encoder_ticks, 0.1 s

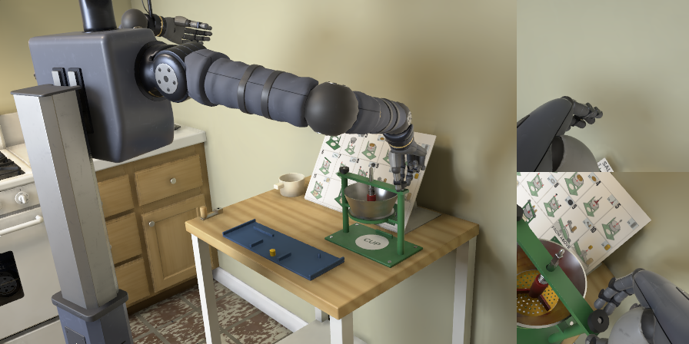R joints 5 80 -22 92 78 -38 2, 494 -516 211, -1 0 -100, 100 8 -1, 32, tips 15 24 124, 24 70 125, 6 71 126, -10 40 63, -21 39 58. L joints 56 37 -27 139 32 -91 133, 516 115 610, 59 -79 -19, -77 -62 16, 96, tips 15 12 123, 21 -106 124, 4 -106 125, -13 -107 122, -28 -104 102. Torso joints 917. Base. Camera -671 -989 693, 74 59 -33, 60 -80 -8
2109,2958,1801,3093,2936,1617,2067,32,15,24,124,24,70,125,6,71,126,-10,40,63,-21,39,58,2690,2475,1737,3624,2414,1017,3566,96,15,12,123,21,-106,124,4,-106,125,-13,-107,122,-28,-104,102,917,0,0,2048

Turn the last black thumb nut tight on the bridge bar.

2143,2921,1816,3018,3126,1550,1717,32,15,24,124,24,70,125,6,71,125,-10,40,64,-21,39,59,2690,2475,1737,3625,2414,1016,3566,96,15,12,123,21,-106,124,4,-106,125,-13,-107,122,-28,-104,102,917,0,0,2048
